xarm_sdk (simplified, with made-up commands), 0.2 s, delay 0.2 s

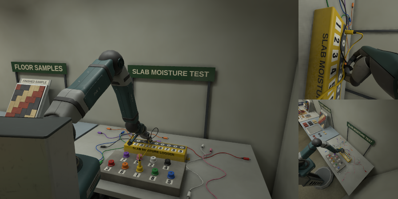R 640 -230 74, 29 -64 -71, 92 38 3, 3, tips 17 33 107, 19 57 110, 6 45 63. Base. Camera -420 -315 597, 96 9 -25, 9 -100 0
arm.set_servo_cartesian([639.8, -230.2, 73.7, 177.5, 44.7, 110.7])
arm.set_gripper_position(23)
arm.move_thumb(17.1, 33.4, 107.3)
arm.move_index(18.6, 56.6, 109.9)
arm.move_middle(6.4, 45.3, 62.7)
base.move(0.0, 0.0, 0.0)

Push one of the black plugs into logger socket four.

arm.set_servo_cartesian([638.5, -230.4, 72.7, 177.8, 44.6, 110.6])
arm.set_gripper_position(0)
arm.move_thumb(18.2, 40.4, 104.2)
arm.move_index(19.9, 48.1, 104.9)
arm.move_middle(6.4, 45.3, 62.1)
